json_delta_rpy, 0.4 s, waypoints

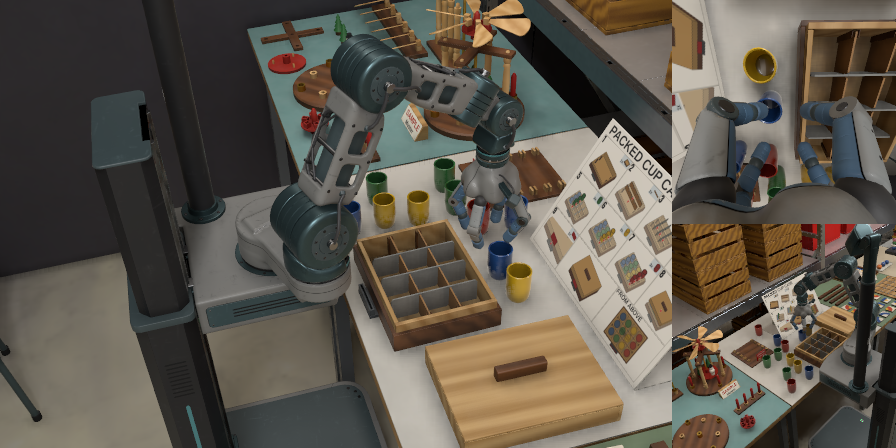R 462 -54 120, -1 0 -100, -71 70 1, 64, tips 0 -41 158, 41 0 157, 0 41 158, -41 0 157. Base. Camera -40 -1197 1142, 14 77 -63, 97 -24 -7

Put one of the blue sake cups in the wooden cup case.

{"arm": {"position": {"x": 25.4, "y": -10.3, "z": -17.4}, "rotation": {"roll": -0.1, "pitch": -0.7, "yaw": 0.0}, "thumb": {"thumb_x": 0.0, "thumb_y": -0.1, "thumb_z": 0.0}, "index": {"index_x": 0.4, "index_y": 0.0, "index_z": -0.1}, "middle": {"middle_x": 0.0, "middle_y": -0.4, "middle_z": -0.2}, "ring": {"ring_x": -0.1, "ring_y": 0.0, "ring_z": -0.1}}}
